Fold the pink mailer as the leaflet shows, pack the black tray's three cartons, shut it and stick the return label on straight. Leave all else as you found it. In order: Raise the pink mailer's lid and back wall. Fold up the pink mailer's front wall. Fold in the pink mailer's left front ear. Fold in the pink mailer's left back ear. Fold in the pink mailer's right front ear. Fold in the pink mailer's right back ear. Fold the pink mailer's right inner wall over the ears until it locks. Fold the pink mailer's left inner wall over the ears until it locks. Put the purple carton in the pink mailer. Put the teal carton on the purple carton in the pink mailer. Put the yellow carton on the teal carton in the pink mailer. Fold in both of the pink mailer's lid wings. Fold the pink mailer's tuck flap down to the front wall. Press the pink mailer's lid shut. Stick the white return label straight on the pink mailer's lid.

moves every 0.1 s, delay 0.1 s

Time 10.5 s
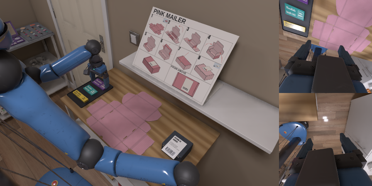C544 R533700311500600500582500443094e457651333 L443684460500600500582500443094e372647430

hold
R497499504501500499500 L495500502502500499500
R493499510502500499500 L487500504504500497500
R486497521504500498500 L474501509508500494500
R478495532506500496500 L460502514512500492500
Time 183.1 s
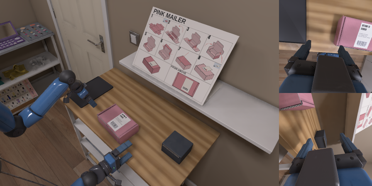C544 R489713374574504567503400503094e405679273 L424705450527593524566500425094e356681383

L492498506
hold
hold
hold
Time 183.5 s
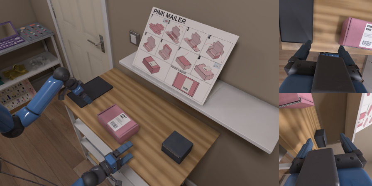C544 R489713373575504566503400503094e405679273 L420704452528593525566500425094e355681382

hold
hold
hold
R499500500
hold
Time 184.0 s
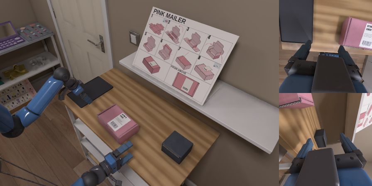C544 R489713373575504566503400503094e405679273 L420705452528593525566500425094e355681382

hold
hold
hold
hold
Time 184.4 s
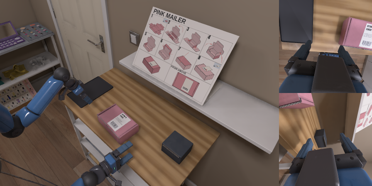C544 R489713373575504566503400503094e405679272 L420704452528593525566500425094e355681382

hold
hold
hold
hold
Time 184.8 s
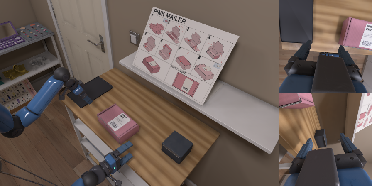C544 R489713373575504566503400503094e405679272 L420704452528593525566500425094e355681382

done
